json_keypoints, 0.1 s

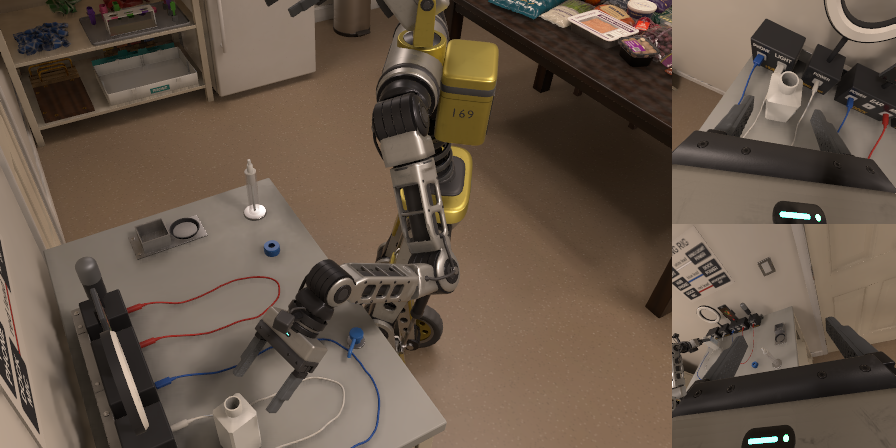R 374 -104 406, 65 70 -30, 69 -71 -16, 110. L 201 710 130, 45 62 -64, 81 -58 0, 80. Base. Camera -39 1227 1016, 15 -71 -68, -98 -21 0
{"right": {"points": [296.6, -188.2, 441.7, 329.3, -58.2, 416.1, 419.0, -149.9, 394.9]}, "left": {"points": [147.5, 635.2, 207.2, 242.0, 680.3, 130.1, 160.8, 738.7, 129.7]}, "base": [0.0, 0.0, 0.000]}

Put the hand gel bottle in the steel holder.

{"right": {"points": [297.0, -187.6, 441.7, 329.7, -57.6, 416.0, 419.3, -149.4, 394.9]}, "left": {"points": [163.4, 656.7, 183.0, 257.7, 702.1, 106.0, 176.5, 760.5, 105.8]}, "base": [-0.2, 0.0, 0.000]}
